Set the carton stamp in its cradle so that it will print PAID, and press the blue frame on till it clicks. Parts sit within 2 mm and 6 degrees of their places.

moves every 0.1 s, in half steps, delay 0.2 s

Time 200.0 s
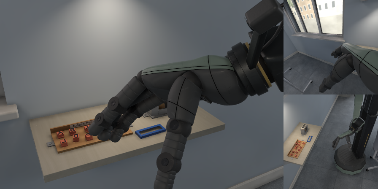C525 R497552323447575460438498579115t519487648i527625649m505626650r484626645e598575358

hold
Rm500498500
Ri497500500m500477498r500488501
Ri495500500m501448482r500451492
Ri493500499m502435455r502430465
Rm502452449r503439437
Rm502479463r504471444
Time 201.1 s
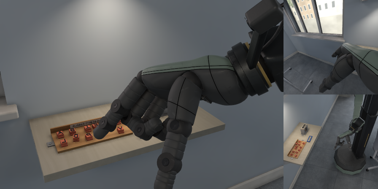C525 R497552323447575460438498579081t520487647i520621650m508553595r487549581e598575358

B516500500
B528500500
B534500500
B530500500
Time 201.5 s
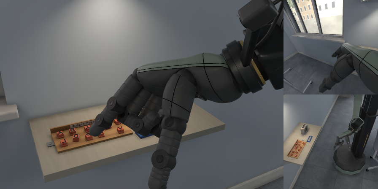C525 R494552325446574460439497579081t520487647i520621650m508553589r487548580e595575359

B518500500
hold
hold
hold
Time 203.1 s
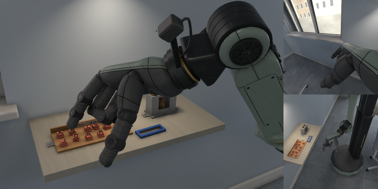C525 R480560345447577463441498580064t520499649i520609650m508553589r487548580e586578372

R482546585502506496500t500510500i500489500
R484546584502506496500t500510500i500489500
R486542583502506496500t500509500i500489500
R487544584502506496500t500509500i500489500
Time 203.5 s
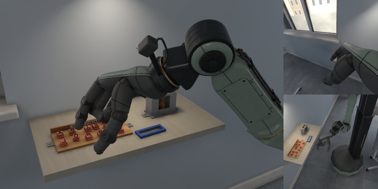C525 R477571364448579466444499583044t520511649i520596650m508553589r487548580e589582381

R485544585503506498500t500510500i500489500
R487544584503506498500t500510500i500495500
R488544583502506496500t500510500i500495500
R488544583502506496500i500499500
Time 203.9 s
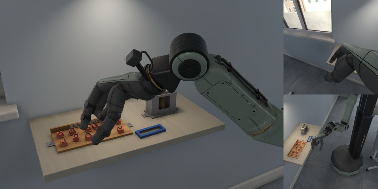C525 R473580383449581469447499585026t520523649i520582650m508553589r487548580e592584389

R488542583502506499500t501513497i502484496m500500499r500500498
R489542585502506499500t500501500i500498500m500500501r500500499
R489544585501506497500t500502500m500500501
R489544585501506497500t500513497i501491497m500500499r500500499
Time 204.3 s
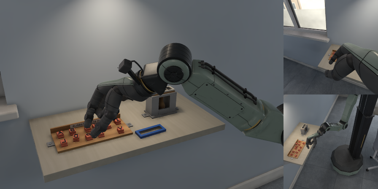C525 R471590402450582472450499587009t520535648i521573649m508553589r487548579e594585395

R489542585503506498500t503533488i505469487m500499496r500500497
R490540582502506499500t499498501i499504501m500499500r500500501
R492538574502506499500i496515505m500500502
R496530560
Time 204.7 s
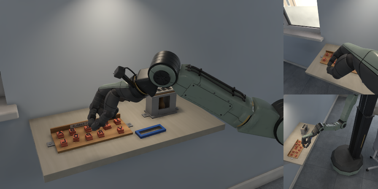C525 R468600421451583475454499589000t521549644i528561645m508552587r487549577e594585400

R497520543502502499500i496506501
R498510524
R500504507500502500500
hold
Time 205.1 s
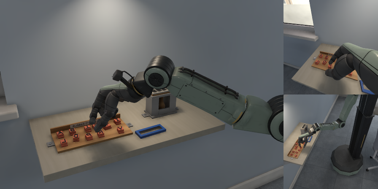C525 R467606433451584476456500590012t519534649i521578651m508553590r487548580e593584404

hold
R490510511
R479522524
R471536533
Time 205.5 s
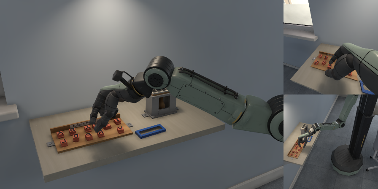C525 R467607433451584476456500590013t519534649i521578651m508553590r487548580e593584404

R472548535
R481544523
R493534511
R498524504
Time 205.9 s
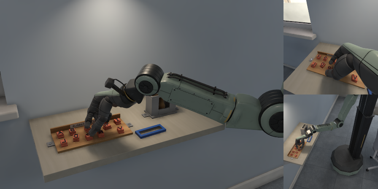C525 R461615440451584476456500590013t519534649i521578651m508553590r487548580e589582407

R501518502
R500510500
hold
Rt500504500i500497500
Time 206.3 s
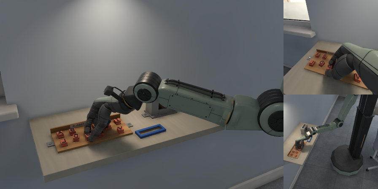C525 R460620441451584476456500590013t519534649i521578651m508553590r487548580e588582407

Rt500507500i500493500
Ri501493500
Rt500507499i501493499
Rt500504499i501496499m500500499r500500499
Rt500507498i501493498m500500496r500500497
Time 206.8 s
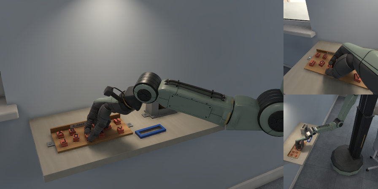C525 R460620441451584476456500590007t520538650i521574651m508553590r487548580e588582407

Rt500505498i501495498r500500496
Rm500500496
Rm500500496r500500497
Rr500501497
hold
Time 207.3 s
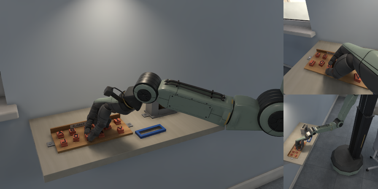C525 R460620441451584476456500590006t520538649i521573650m508553586r487549576e588582407

R500496500
R504480502
R507460505
R521442516502500499500
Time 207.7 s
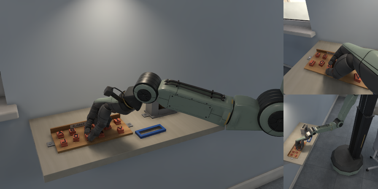C525 R460620441451584476456500590006t519538649i521573650m508553583r487549573e588582407

R537430527
R554434540502502499500
R565444552503502498500
R573454557503502498500
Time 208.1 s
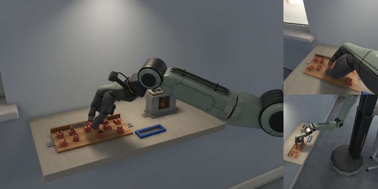C525 R465608445451584477457499590006t519538649i521573650m508553583r487549573e590583408

R576464558502502496500
R578470561502502496500t501506499m500500499r500500499
R580476562503502498500i500494499m500500498
R580480562503502498500r500501498
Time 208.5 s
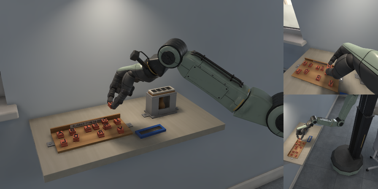C525 R480598457452585480458497591006t519538649i521573650m508553583r487549573e597585411

R580484562502502496500m500500498
R581488564504502495500
R581492564505502497500
R580494562503502498500
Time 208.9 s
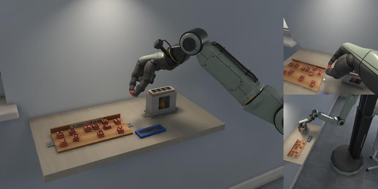C525 R498593470453586483460496591006t520538649i521573651m508553581r487550572e605587413

R580498562503502498500
R576502558
R567506551501502497500
R551510540
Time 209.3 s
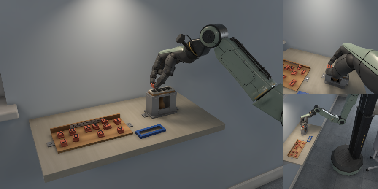C525 R516592485454588486461494592006t520538649i521573651m508553580r487550571e612589415

R534512526
R517508513t502506498i501495498
Rt502505499i501496499
Rm500500501r500499501
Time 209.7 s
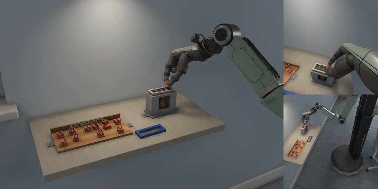C525 R528594494454588487461494592006t520538649i521573651m508553580r487550571e616589416

Rt500505499
R500502500
R499512503502496499500
R499520505502492499500
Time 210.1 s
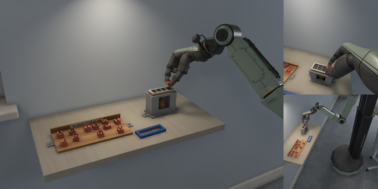C525 R529594494455588487461494592006t521538649i521574651m508553581r487550572e616589416

R498518504500494500500
R499510503
R501506497
R500502496498500501500
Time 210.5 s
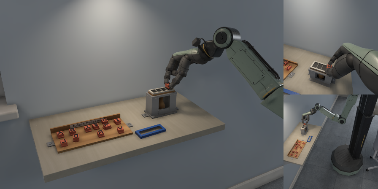C525 R528597495455588486458493590006t520539649i521574651m508553581r487550572e616589416

R500502500490500506500
R503506505483500510500
R504506507488500507500
R502506503
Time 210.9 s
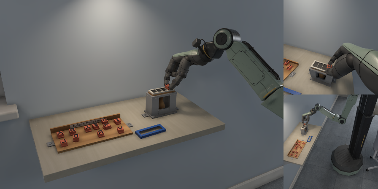C525 R528598494454587483458496591006t520539649i521574651m508553581r487550572e617589416

hold
hold
hold
Rt501503499i500496499m500500501r500500501
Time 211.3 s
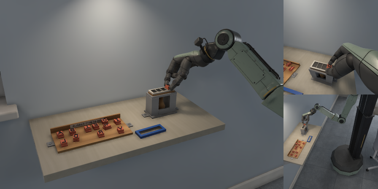C525 R529599495451584478458499591006t520539649i521574651m508553581r487550572e617589417

Rt500501500i500499500m500500501r500500501
Rt500499500i500501500m500500499r500500499
Rm500500499r500500499
Rt500499500i500501500
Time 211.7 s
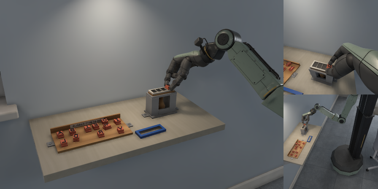C525 R529599495451584478458499591007t520538649i521574651m508553582r487549573e617589417

Rt500499500i500501500
Rt500497500i499503500
Rt500494499i499506499m500500502r500500503
Rt500496500i499505499r500499505
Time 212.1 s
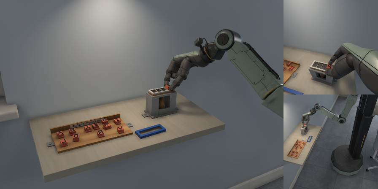C525 R529599495451584478458499591008t520537649i521575651m508553581r487549572e617589417

Rt500499500i500502500m500501504r500499506
Ri500499500m500501504
Rm500500503r500500503
R500498500m500500503
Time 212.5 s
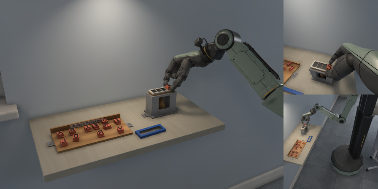C525 R529599495451584478458499591015t520532649i521580650m508553583r487549577e617589417

hold
R497496499m500500502
R489488493
R475480485m500499502
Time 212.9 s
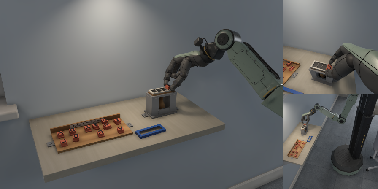C525 R529599495451584478458499591014t520533649i521579650m508553587r487549579e617589417

R453482474
R431488462
R419494452
R414500448
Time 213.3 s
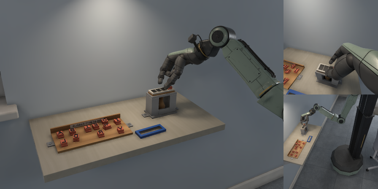C525 R521595491451584478458499591013t520533649i521579650m508552589r487549579e614588418

R412504449500498500500
R412504449
R411508448499498503500
R411510448
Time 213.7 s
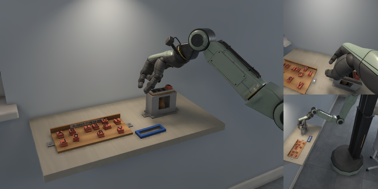C525 R502596479452585478457499590013t520533649i521579650m508552590r487549579e607587417

R414512448
R413512451
R412516449
R414518448500498500500
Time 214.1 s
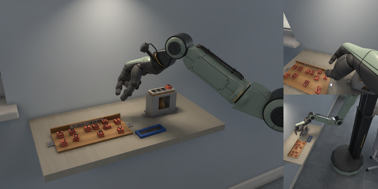C525 R482598468451584477456500590013t520533649i521579650m508552590r487549579e598584416

R415520450
R413520451
R416524452501500502500
R417528453
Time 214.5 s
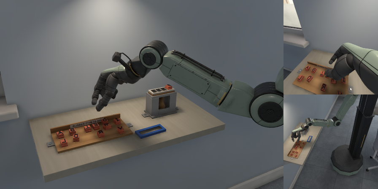C525 R463602456452584477456500590013t520533649i521579650m508552590r487549579e586580415

R423534455
R430536460499500503500
R448536470
R466532481
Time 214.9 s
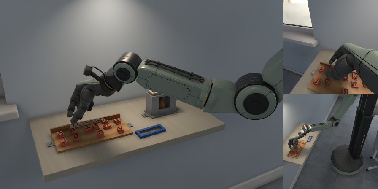C525 R445609446452584476455499589013t520533649i521579650m508552590r487549579e573573412

R484520493500500500500
hold
hold
hold
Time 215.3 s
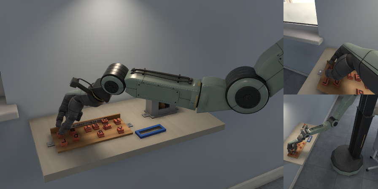C525 R438615442451584476455499589013t520533649i521579650m508552590r487549579e567568411

hold
hold
R496510505
R493518509
R495520507
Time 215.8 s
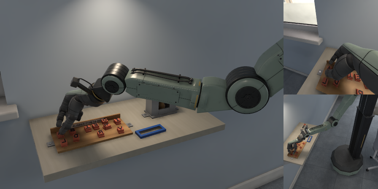C525 R438615442451584476455499589013t520533649i521579650m508552590r487549579e567568411

R498518504
R501516497
R503514494
R504512495
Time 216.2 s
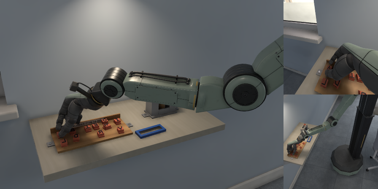C525 R437619443451584476455499589013t520533649i521578650m508552590r487549579e565566412

Ri499501500
hold
Rt499502500i499499500
Rt499505500i500496500
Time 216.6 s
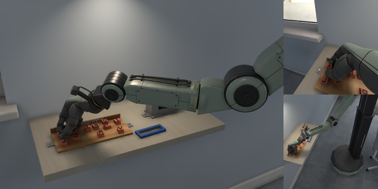C525 R437620442451584476455499589012t520534649i521578650m508552590r487549579e566567411

hold
Rt499506500i501495500
Rt499506499i501495500
Rt499503499i500498500
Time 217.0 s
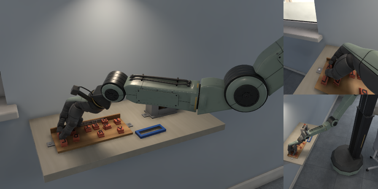C525 R437621442451584476455499589008t520536649i521575650m508552590r487549579e566567411

Rt499506498i500496498m500500497r500500497
Rm500499496r500500496
Rt499508498i501494498
Ri501494499m500500496r500500497
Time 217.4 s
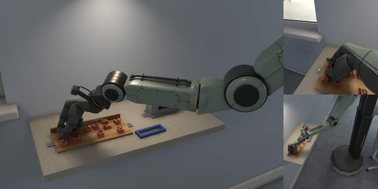C525 R437621442451584476455499589006t521538649i521573650m508553589r487549579e566567411

Rm500500496r500500497
hold
Rm500500497r500501497
R500498500
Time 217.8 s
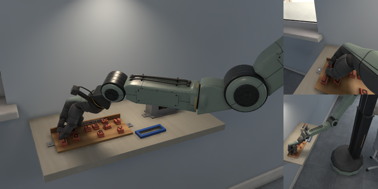C525 R437621442451584476455499589005t520538649i521573650m508552584r487549574e566567411

R503482501
R507460505t500505499i500495499m500501499
R525440515t501505499m500501500r500500501
R545432525m500500501
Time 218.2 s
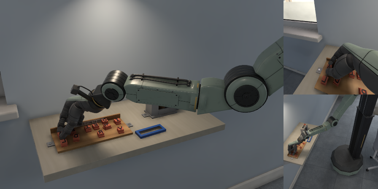C525 R438619443451584476455499589005t519539649i521573650m508552581r487550571e566567411

R562438535502500499500
R574446543
R580458546503500498500
R584464548
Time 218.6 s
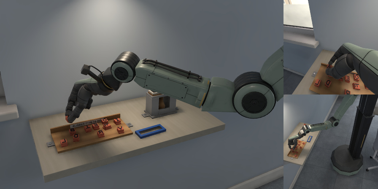C525 R447606448451584477455498590005t520539649i521574651m509553581r487550572e574573412

R588472551502502496500t502506499i501494498
R589478552502502496500i501493498m500500499
R590482551503500498500r500500499
R590484551503500498500
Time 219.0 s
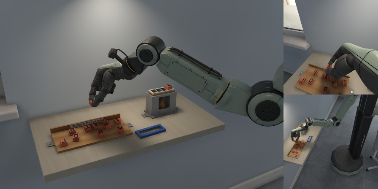C525 R465597458452585480456497590005t520539649i521573651m509552582r487550572e585579414

R590486551502502496500t500507498
R589488552502502496500
R590494554503502498500
R591496553503500498500
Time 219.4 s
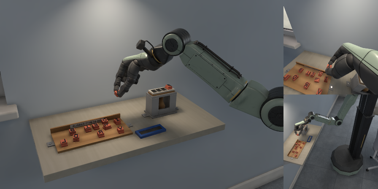C525 R485593470453586482457495590005t521538649i521573650m509552581r487550571e596584416

R590498551502500496500
R590500551502502496500
R584502548
R574506543t501506499i501495499
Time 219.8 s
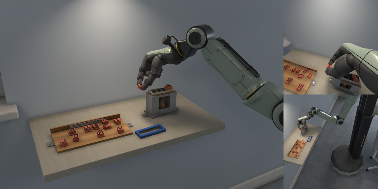C525 R505592481454588484458494590005t520539649i521573650m509552581r487550571e606587417

R556510532502500499500i501494499
R538512522i501494498
R519506512
Rt501505499i501495499
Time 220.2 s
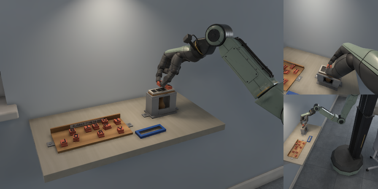C525 R521594491455588486458493591005t520539649i521573651m509552581r487550571e613588416

Rr500500501
Ri500495499m500500501
R500502500
R501510502
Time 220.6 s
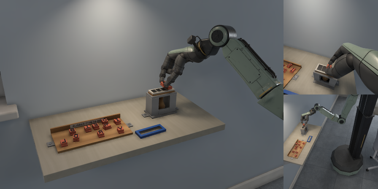C525 R524594492455588486458493591005t521539649i521574651m509552581r487550572e615589416

R499520503500498500500
R499518503
R501512502
R501506497
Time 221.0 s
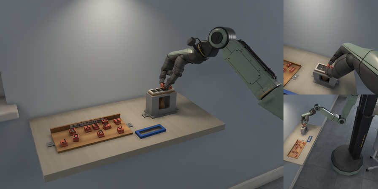C525 R524597492455588486458493590005t521538649i521573651m509552582r487550572e615589416

R500502496498500501500
R502502499490500506500
R503504505483500510500
R501506506486500508500
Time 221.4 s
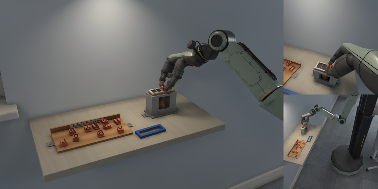C525 R524598492455588485457493590005t521538649i521573651m509552582r487550572e616589415

R502506503
hold
hold
hold
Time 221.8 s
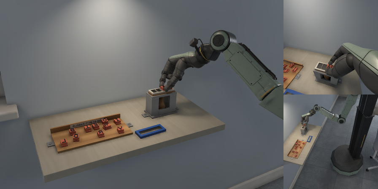C525 R524599493450584477457499591005t521538649i521573651m509552582r487550572e616589417

Rt500504499i501496499
Rt500501500i500499500
Rt500499500i500501500
hold
Rt500499500i500501500
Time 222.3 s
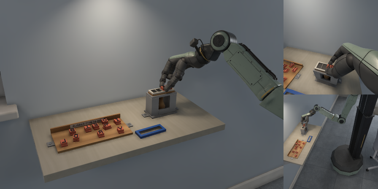C525 R524599493450584478458499591006t521538649i521574651m509552582r487550572e616589417

Rt500499500i500501500
Rt500497500i499504500
Rt499494499i499506499m500500502r500499502
Ri499506499m500499504r500499505
